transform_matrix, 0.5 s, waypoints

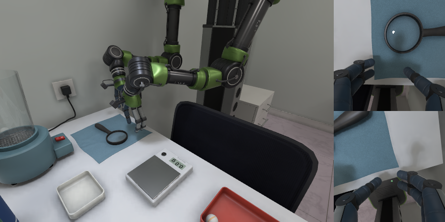R 447 -218 813, 3 0 -100, -25 -97 -1, 29, tips 0 -23 145, 12 23 146, -12 23 146. L 511 -50 813, 1 0 -100, -9 -100 0, 55, tips 0 36 145, 12 -36 147, -12 -36 146. Base. Camera 844 430 1181, -65 -59 -47, -67 74 0
right matrix: 0.967 -0.254 0.031 0.447 -0.255 -0.967 0.000 -0.218 0.030 -0.008 -1.000 0.813; gripper: 0.029; thumb: 0.000 -0.023 0.145; index: 0.012 0.023 0.146; middle: -0.012 0.023 0.146
left matrix: 0.996 -0.094 0.008 0.511 -0.094 -0.996 -0.001 -0.050 0.008 0.001 -1.000 0.813; gripper: 0.055; thumb: 0.000 0.036 0.145; index: 0.012 -0.036 0.147; middle: -0.012 -0.036 0.146
base: 0.000 0.000 0.000

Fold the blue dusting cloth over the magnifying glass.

right matrix: 0.953 -0.303 0.001 0.459 -0.303 -0.953 -0.004 -0.221 0.002 0.003 -1.000 0.799; gripper: 0.028; index: 0.012 0.022 0.146; middle: -0.012 0.022 0.146
left matrix: 0.968 0.252 0.005 0.467 0.252 -0.968 0.002 -0.031 0.006 0.000 -1.000 0.807; gripper: 0.036; thumb: 0.000 0.027 0.145; index: 0.012 -0.026 0.147; middle: -0.012 -0.026 0.146
